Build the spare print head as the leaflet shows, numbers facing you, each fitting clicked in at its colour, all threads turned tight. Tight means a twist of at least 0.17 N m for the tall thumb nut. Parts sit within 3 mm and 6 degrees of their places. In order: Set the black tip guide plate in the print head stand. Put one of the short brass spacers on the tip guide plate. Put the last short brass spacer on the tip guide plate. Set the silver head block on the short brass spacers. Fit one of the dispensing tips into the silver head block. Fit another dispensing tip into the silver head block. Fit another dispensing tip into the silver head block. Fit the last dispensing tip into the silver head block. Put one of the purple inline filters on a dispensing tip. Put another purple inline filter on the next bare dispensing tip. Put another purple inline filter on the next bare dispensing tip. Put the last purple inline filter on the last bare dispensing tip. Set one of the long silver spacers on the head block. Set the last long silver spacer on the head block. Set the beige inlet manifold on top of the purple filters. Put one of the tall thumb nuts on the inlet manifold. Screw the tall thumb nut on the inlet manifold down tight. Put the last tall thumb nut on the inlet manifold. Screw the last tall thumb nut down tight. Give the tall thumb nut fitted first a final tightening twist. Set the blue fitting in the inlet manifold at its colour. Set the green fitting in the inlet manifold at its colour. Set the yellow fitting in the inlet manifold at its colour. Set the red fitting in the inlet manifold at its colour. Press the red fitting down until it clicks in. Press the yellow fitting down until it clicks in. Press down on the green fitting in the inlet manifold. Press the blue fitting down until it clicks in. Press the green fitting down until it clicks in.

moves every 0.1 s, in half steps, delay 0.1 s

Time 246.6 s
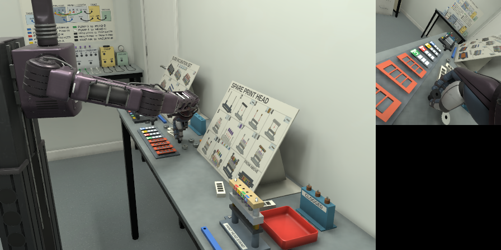C519 R486630599500600499466500594016t512523605i521552606m505553605r492534553l482532548e466570521

R510436475500498500500t502515496r500500498l501500498
R515420454500494500500
R520410433500490500500r499500498l500500498
R522410423500486500500t503517495i497489496r499500498l500500498e517448433
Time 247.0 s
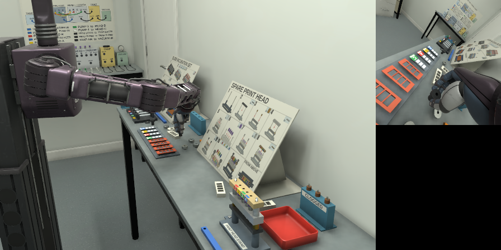C519 R488620594500600499464501593016t511523605i521551606m505552605r492534551l483532546e469565515

R525412418500486500500t503519495m500493497r500500498e514446436
R526416419500486500500t504520494i497488496m500492497r500501498l500501499
R523424427499488501500l500501499
R520434436499490501500e502458460
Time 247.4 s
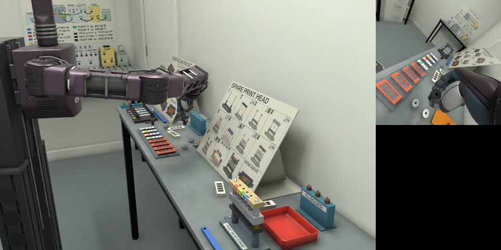C519 R493603579501600500456500590016t511523605i520551606m505552605r492534549l483533544e472555502

R515448448499492501500i498487495r500501499l500501499
R512460462500494500500t502518495i498488496m500494498e501462477
R505478479t502515496i498490496m500496498e498476486
R500492494r499501499l500501499e502486496
